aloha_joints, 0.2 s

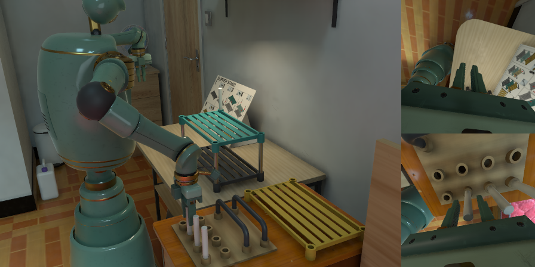R joints 90 119 -128 119 84 -61 28, 150 -527 84, -1 -1 -100, -7 -100 1, 38. L joints 101 89 -87 127 134 -117 -17, 342 398 311, 1 0 -100, 100 -8 1, 14. Torso joints 344. Base. Camera -236 -1413 714, 41 84 -35, 89 -46 -5
[1.754, 1.550, -1.512, 2.213, 2.330, -2.041, -0.298, 0.12, 1.571, 2.069, -2.226, 2.085, 1.471, -1.063, 0.494, 0.34, 0.344, 0.000, 0.000, 0.000]

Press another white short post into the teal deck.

[1.754, 1.550, -1.512, 2.212, 2.330, -2.042, -0.298, 0.12, 1.571, 2.067, -2.227, 2.084, 1.471, -1.062, 0.495, 0.00, 0.344, 0.000, 0.000, 0.000]
